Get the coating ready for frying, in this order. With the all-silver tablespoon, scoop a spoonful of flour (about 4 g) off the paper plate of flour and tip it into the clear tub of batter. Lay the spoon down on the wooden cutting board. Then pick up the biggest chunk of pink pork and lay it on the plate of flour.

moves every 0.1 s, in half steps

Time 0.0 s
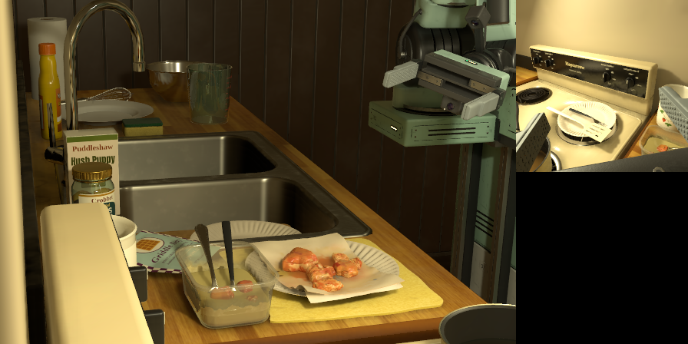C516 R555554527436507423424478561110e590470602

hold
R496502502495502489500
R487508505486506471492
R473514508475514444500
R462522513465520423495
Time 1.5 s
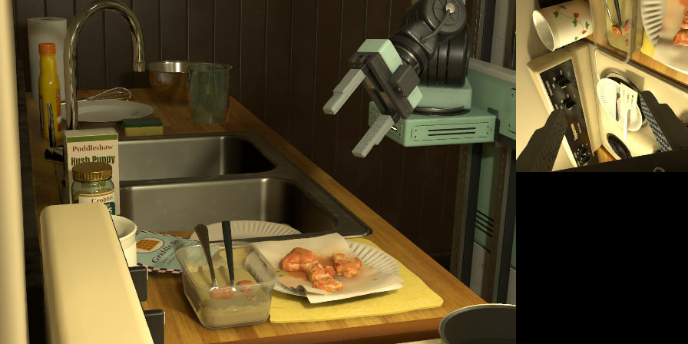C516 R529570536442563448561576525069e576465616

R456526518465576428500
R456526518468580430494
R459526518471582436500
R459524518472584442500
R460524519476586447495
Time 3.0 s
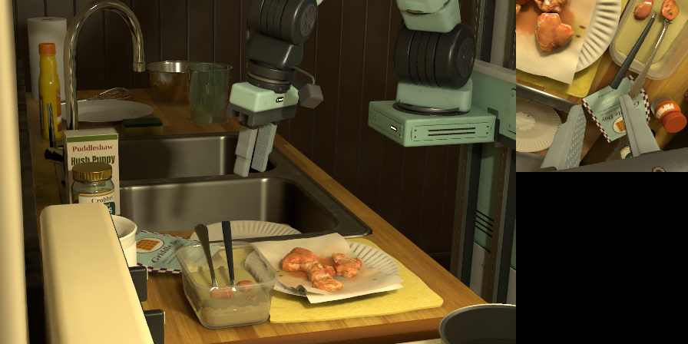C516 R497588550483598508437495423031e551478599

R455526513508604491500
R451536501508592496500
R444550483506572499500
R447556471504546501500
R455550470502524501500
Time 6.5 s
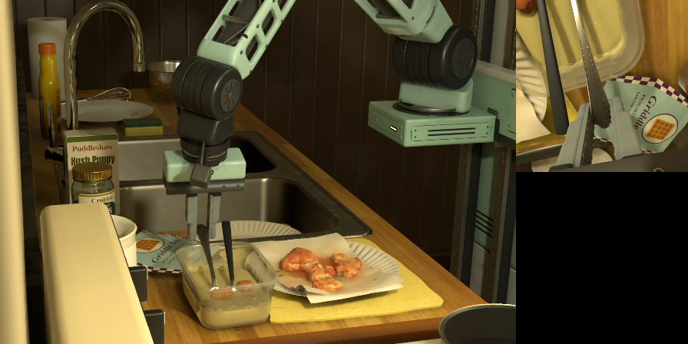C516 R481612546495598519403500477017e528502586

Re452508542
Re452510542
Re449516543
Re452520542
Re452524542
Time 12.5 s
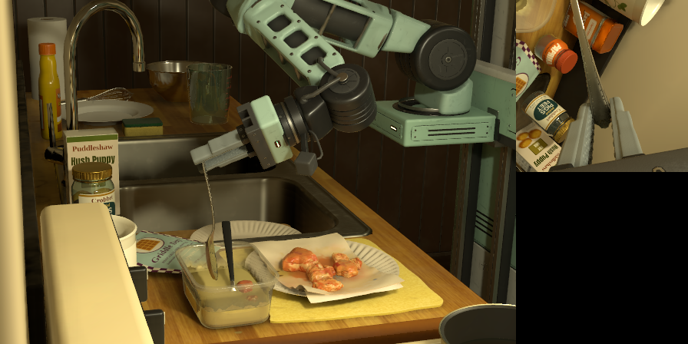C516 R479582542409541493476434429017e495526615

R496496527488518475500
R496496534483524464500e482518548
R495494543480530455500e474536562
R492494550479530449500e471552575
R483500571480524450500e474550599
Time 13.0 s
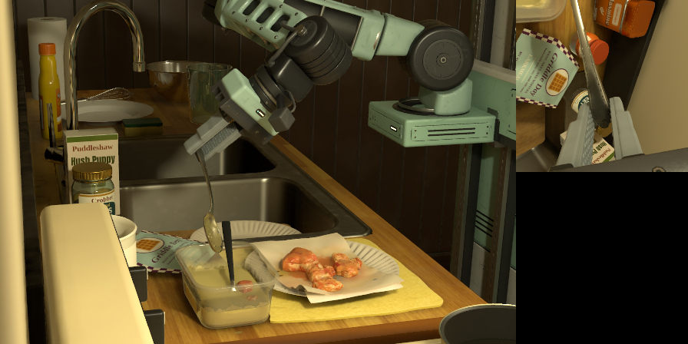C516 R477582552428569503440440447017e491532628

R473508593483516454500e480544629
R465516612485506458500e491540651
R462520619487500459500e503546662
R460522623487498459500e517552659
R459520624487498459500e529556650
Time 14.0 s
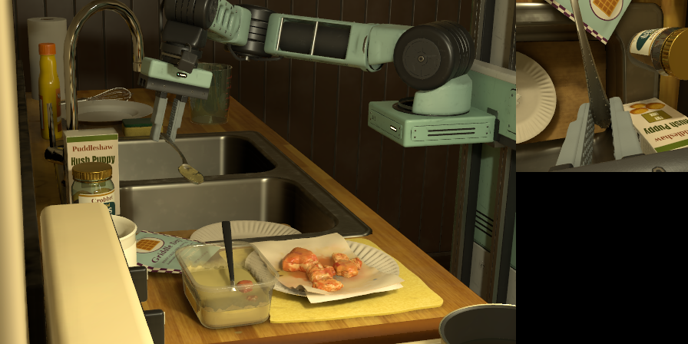C516 R460590602480597487413476457017e497553687

Re504504508
hold
hold
hold
R503498499
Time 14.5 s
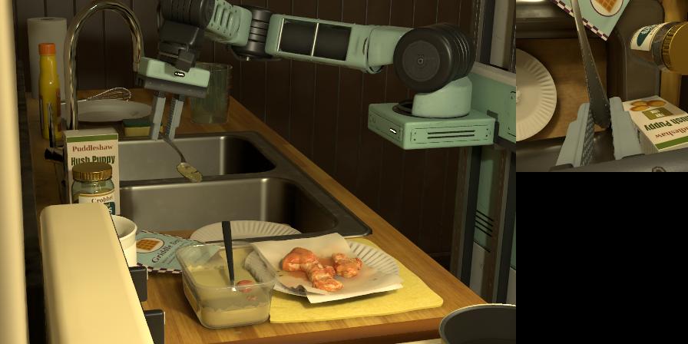C516 R460590603480597487413477457017e498554688

hold
R504498498
hold
hold
hold
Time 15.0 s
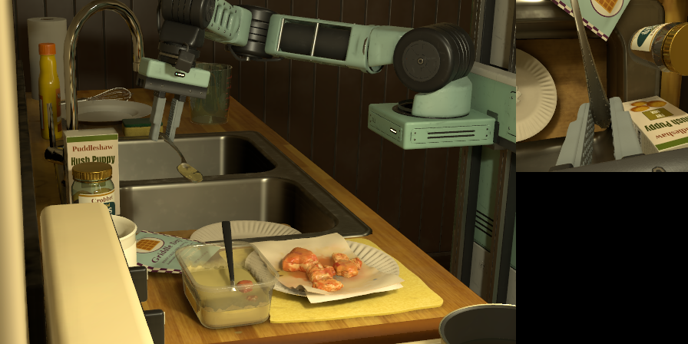C516 R460590602480597487413477457017e498554688

hold
hold
hold
hold
hold
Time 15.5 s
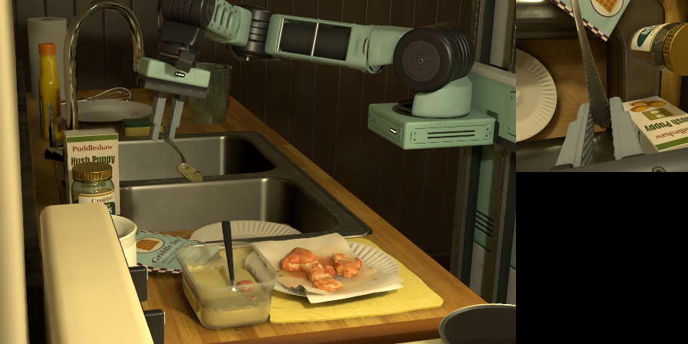C516 R460590602480597487413477457017e498554688

Re507464507
R504498498e514430512
Re519404508
Re521406502
Re523408499
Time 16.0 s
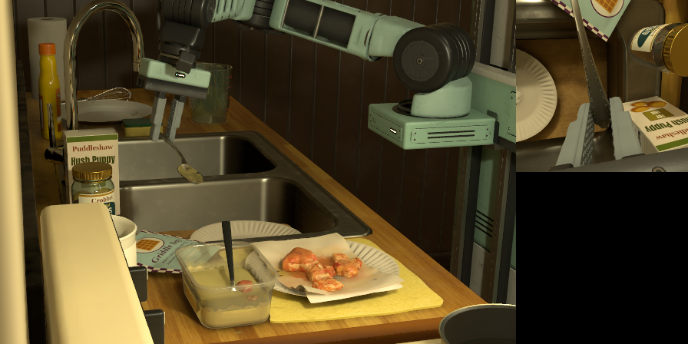C516 R460590602480597487413477457017e501538689

Re524410492
Re528408488
R503498499e527412478
Re528416473
Re527420468
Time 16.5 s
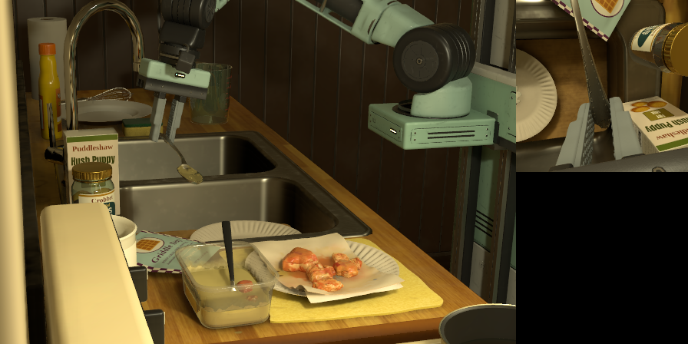C516 R460591602480597487413477457017e507517685

Re529424464
Re530428460
Re527436460
hold
hold
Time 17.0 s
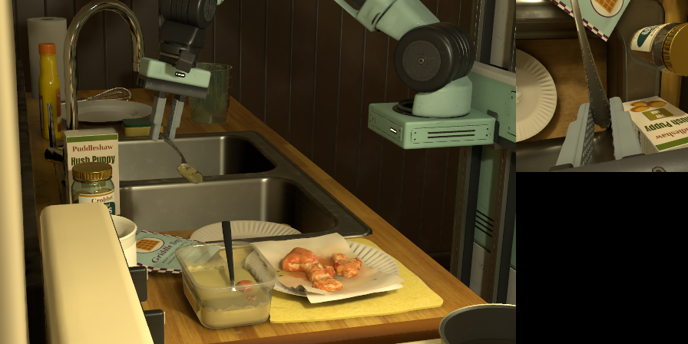C516 R460590602480597487413477458017e513501677

hold
R503504499499492502500
R504510498497482505500
R507518497492470509500
R508526498489458512500
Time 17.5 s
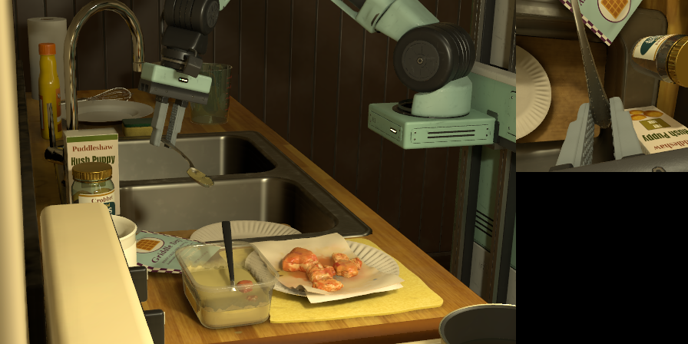C516 R460593602479596481420472447017e513503679

R510534500488448514500
R511538498485442514500
R512538496484440516500e494576566
R512538496483438518500e494590569
R514540497486438517500e495596564
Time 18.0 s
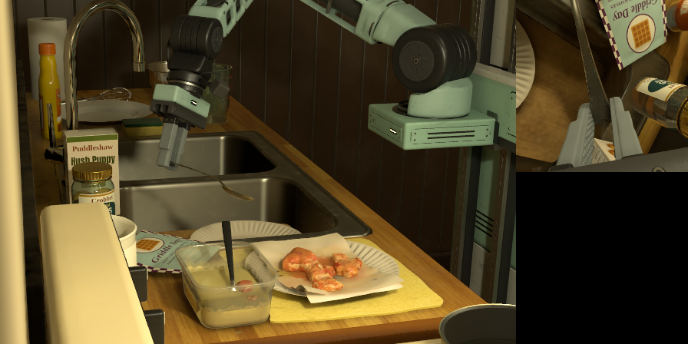C516 R463603602481590460459455420017e512518694

R516540498486438517500e496602560
R516540498484438516500e499608555
R516540498484438516500e500614546
R514542497483442515500e503622538
R512546496479446513500e506626531
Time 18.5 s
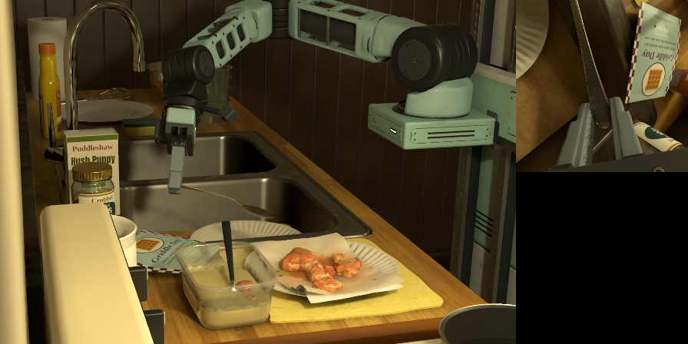C516 R466613602495581442509442419017e512544706

R511552495475454505500
R504554493472462498500
R502554494473470494500
R502550494475474495500e507614486
R502540494479480495500
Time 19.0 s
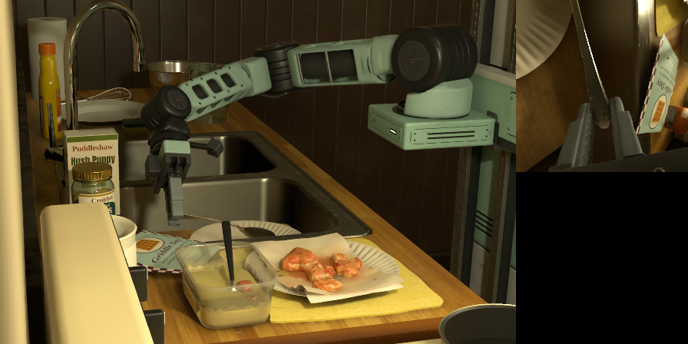C516 R466626600516566426528426440017e513575707

R502528494485486497500
R502516497494492498500
hold
hold
R501496498500500500500
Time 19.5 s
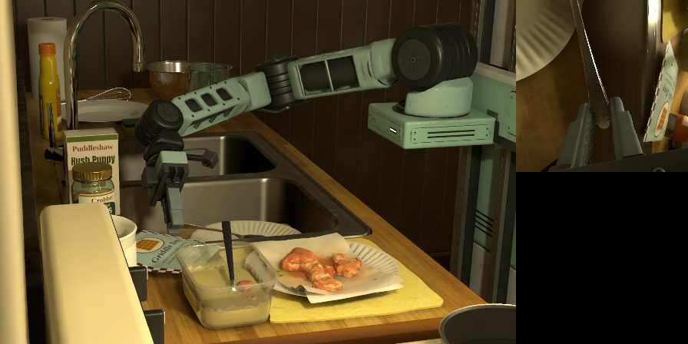C516 R466630600520562424530423444017e513582705

hold
hold
R503498499
hold
R503504499
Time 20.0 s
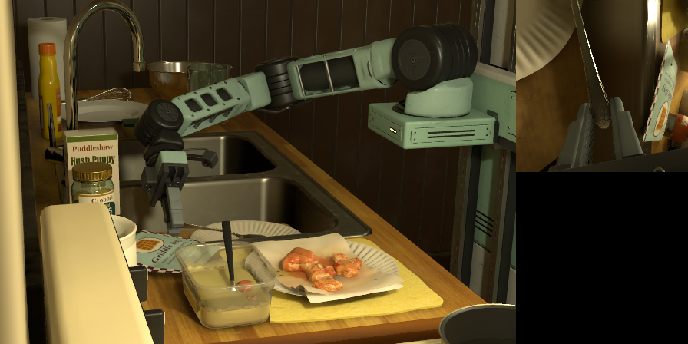C516 R466629600520562424530422445017e513582705

R503516502500498500500
R504526505
R504528505501498498500
R504522505
hold
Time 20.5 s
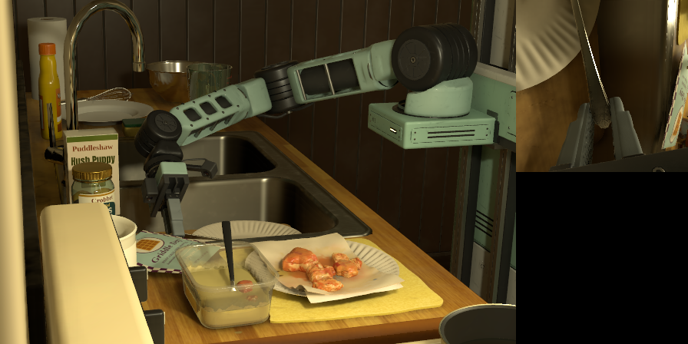C516 R467635601522562425530422445017e514585704

R502504508500498500500
R499500519499494502500e508508506
R499498530499492502500e508508506
R498498535501492503500e507508504
R497498537502492501500e505500506
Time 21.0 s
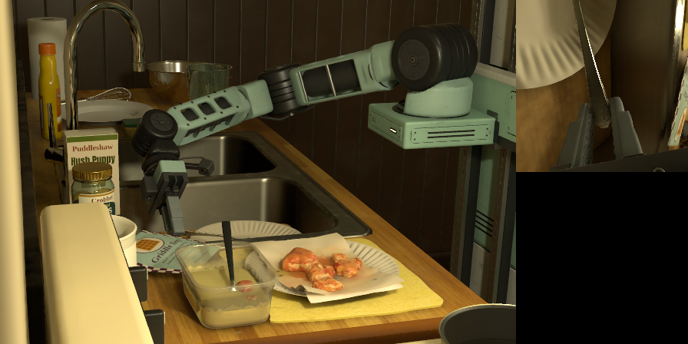C516 R466636606525562425533422446017e515586705

R498500535500490500500
R498500535500490500500
R498500535500490500500
R500494529501494503500
R502486511498500506500
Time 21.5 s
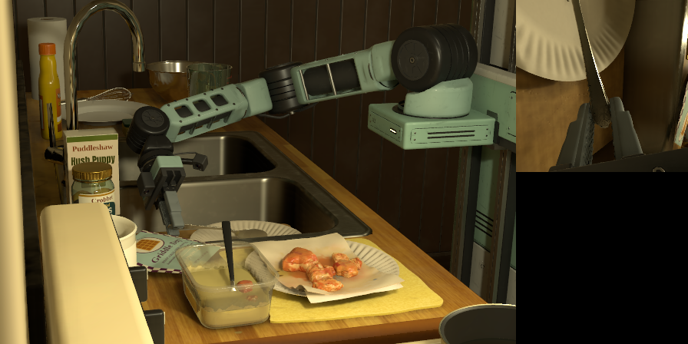C516 R465635615530562427537422449017e516586706

R502482482497506508500
R503484449499514504500e502500501
R498490431499516502500
R493496428500516500500
R486502447500512500500
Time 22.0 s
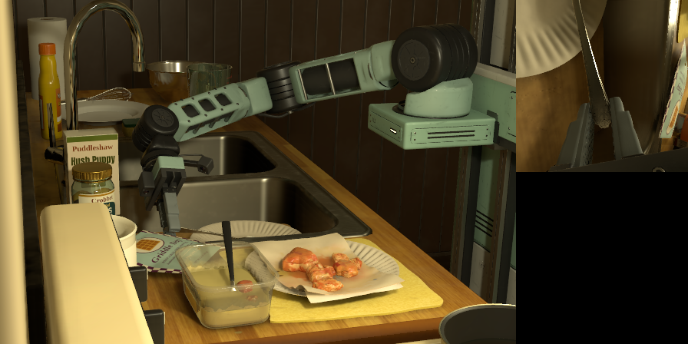C516 R464633603520562424534423446017e515585705

R484510467
R487512487
R495506494
hold
hold
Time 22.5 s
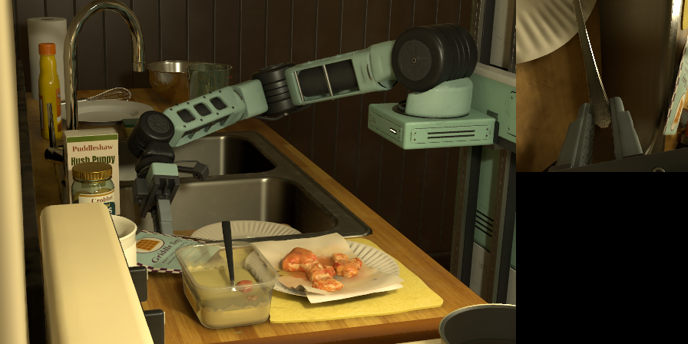C516 R462635600519562424532423445017e512586702

R503498499499500502500
hold
hold
R501498498
hold
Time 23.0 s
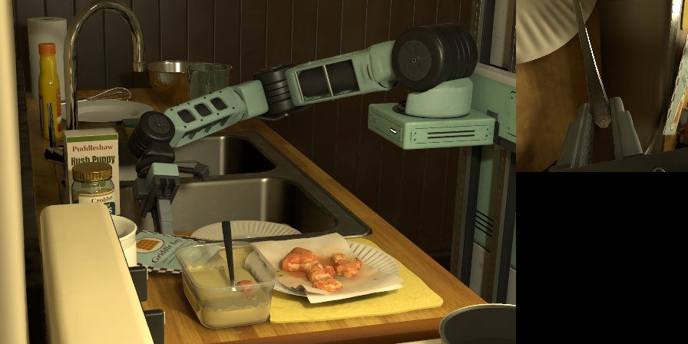C516 R462635600519562424532423446017e512586702

hold
R503498514501496503500
R507498529501494503500e510506510
R507500539500492500500
R510500538500490500500
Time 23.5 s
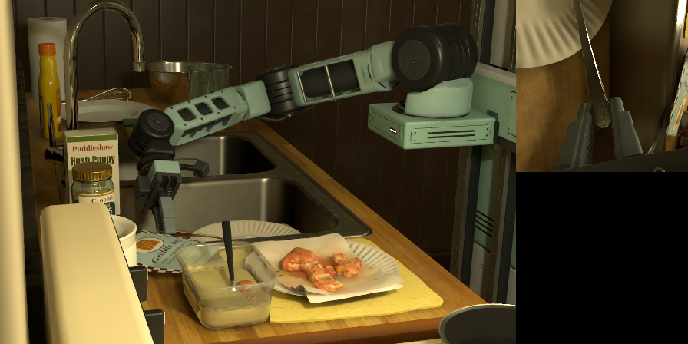C516 R462635605521562424535423447017e514587704

R507500539500490500500
R507500539500490500500
R507500539500490500500
R509500537502490501500
R507500539502490501500e510502510
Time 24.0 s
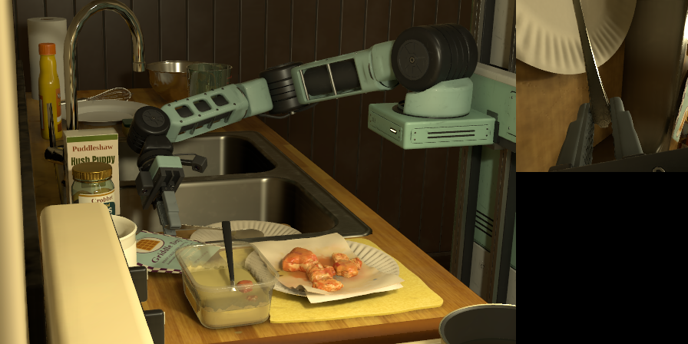C516 R464636615528562427539423450017e516586707

R509500537502490501500
R507502529504490501500
R504502519509492501500
R499504512521498505500
R498506511530504509500
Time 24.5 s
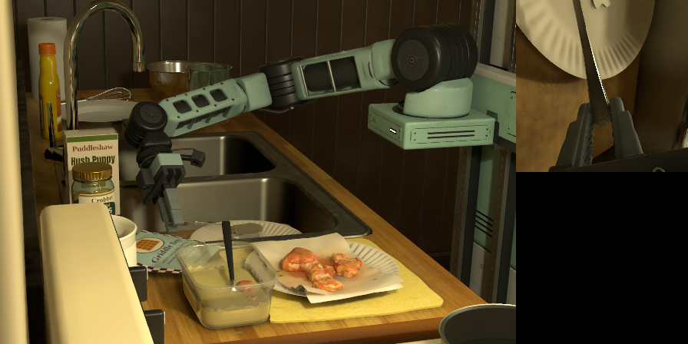C516 R464637622530569434543429445017e516583708

R496506509535510512500e488442507
R497504512535510512500e488440504
R495504514535508509500e483442496
R497504515533506508500e479448488
R497502515525504505500e483462489
